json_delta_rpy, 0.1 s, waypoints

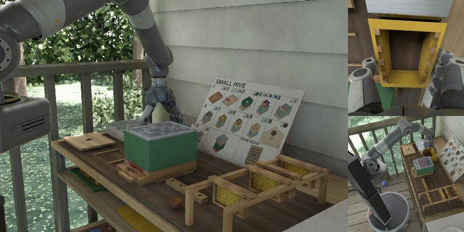R 706 -159 81, 1 0 -100, 81 -58 1, 141, tips 0 -83 177, 30 81 179, 0 81 179, -30 81 179. Base. Camera -542 -611 445, 93 30 -23, 30 -95 0

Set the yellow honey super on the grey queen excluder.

{"arm": {"position": {"x": 0.5, "y": -0.4, "z": 29.8}, "rotation": {"roll": -0.2, "pitch": -0.1, "yaw": -0.5}, "grip": 0.83, "thumb": {"thumb_x": 0.0, "thumb_y": 22.6, "thumb_z": 3.9}, "index": {"index_x": 0.0, "index_y": -11.9, "index_z": 2.0}, "middle": {"middle_x": 0.0, "middle_y": -11.9, "middle_z": 2.0}, "ring": {"ring_x": 0.0, "ring_y": -13.0, "ring_z": 2.0}}, "base": {"forward": 0.2, "left": 0.0, "turn_left": 0.0}}
